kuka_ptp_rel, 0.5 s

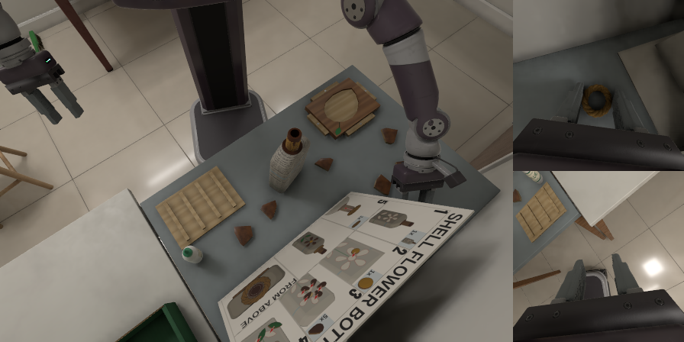R joints 46 3 56 103 79 24 61, 348 -353 177, 42 15 -89, 0 -99 -16, 44. L joints 24 89 23 15 51 24 109, 687 394 21, 65 -5 -76, -8 -100 -1, 48. Torso joints 756. Base. Camera 780 1 675, -39 6 -92, 20 98 -2

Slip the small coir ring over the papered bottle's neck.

R: PTP_REL {A1 0.07, A2 -0.03, A3 0.04, A4 0.01, A5 0.00, A6 0.03, A7 -0.06}
L: PTP_REL {A1 0.07, A2 -19.18, A3 16.49, A4 4.43, A5 3.27, A6 -1.26, A7 -3.40}
L: GRIP(43.6)
